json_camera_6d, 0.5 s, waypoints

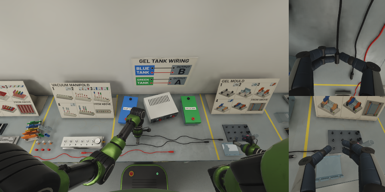R 621 276 846, 19 -22 96, 97 -11 -21, 26, tips 0 -22 145, 12 21 147, -12 21 147. L -42 287 943, 1 54 84, -5 84 -54, 6, tips 0 13 128, 12 -10 131, -12 -11 131. Base. Head 0 57. Camera 1828, 0 -54 -84
{"right": {"position": [0.621, 0.276, 0.846], "rotation": [-0.152, -0.969, -0.196, 0.971, -0.108, -0.215], "gripper": 0.026, "thumb": [0.000, -0.022, 0.145], "index": [0.012, 0.021, 0.147], "middle": [-0.012, 0.021, 0.147]}, "left": {"position": [-0.042, 0.287, 0.943], "rotation": [0.999, 0.036, -0.029, -0.046, 0.842, -0.538], "gripper": 0.006, "thumb": [0.000, 0.013, 0.128], "index": [0.012, -0.010, 0.131], "middle": [-0.012, -0.011, 0.131]}, "base": [0.000, 0.000, 0.000], "head": [0.000, 1.001]}

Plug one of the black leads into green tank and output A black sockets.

{"right": {"position": [0.621, 0.276, 0.846], "rotation": [-0.152, -0.969, -0.197, 0.971, -0.108, -0.215], "gripper": 0.026, "thumb": [0.000, -0.023, 0.145], "index": [0.012, 0.021, 0.146], "middle": [-0.012, 0.021, 0.146]}, "left": {"position": [-0.043, 0.282, 0.936], "rotation": [0.999, 0.033, -0.034, -0.045, 0.897, -0.439], "gripper": 0.000, "thumb": [0.000, 0.002, 0.122], "index": [0.012, -0.002, 0.126], "middle": [-0.012, -0.002, 0.126]}, "base": [0.000, 0.000, 0.000], "head": [0.001, 1.001]}
